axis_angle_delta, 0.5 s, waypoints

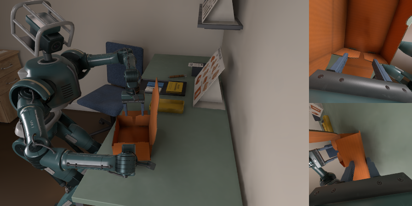R 502 -329 846, -13 79 -60, 10 -60 -80, 36. L 455 -34 867, 2 0 -100, -99 -15 -2, 73. Base. Camera 693 -1021 1506, -12 86 -50, 99 13 0

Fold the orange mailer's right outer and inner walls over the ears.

right position: -0.5 6.2 1.0; rotation: -0.91 -0.37 -0.16 29.3; gripper: 3.6
left position: 0.1 0.2 -1.8; rotation: 0.13 0.99 -0.03 1.1; gripper: 7.4
base: 0.0 0.0 0.0
